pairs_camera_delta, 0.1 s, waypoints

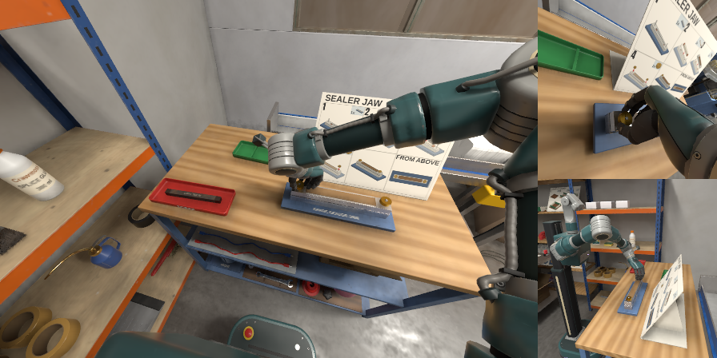R 95 17 568, -1 66 76, 71 -52 46, 20, tips 18 30 124, 22 66 125, 4 66 125, -13 61 121, -28 63 109. Base. Camera 519, 0 -66 -75

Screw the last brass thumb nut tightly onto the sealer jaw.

position x=+1 y=+0 z=+0 rotation rx=-0.5 ry=+20.2 rz=+22.2 grip=-14 thumb thumb_x=+1 thumb_y=+18 thumb_z=-6 index index_x=-2 index_y=-12 index_z=-4 middle middle_x=+1 middle_y=-8 middle_z=-3 ring ring_x=+0 ring_y=+0 ring_z=+0 little little_x=+0 little_y=+0 little_z=+0 | base forward=+0 left=+0 turn_left=+0.0
